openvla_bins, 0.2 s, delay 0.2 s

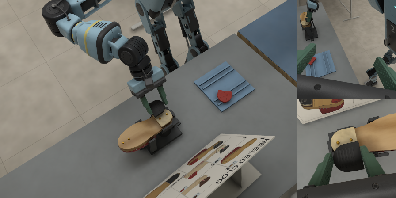R 28 22 986, 35 79 50, -82 52 -23, 52. L 409 -417 990, -84 44 32, -11 -71 69, 110. Camera 1026, -7 -49 -87

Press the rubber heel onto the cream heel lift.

134 134 124 129 129 130 97 128 128 128 128 128 128 255
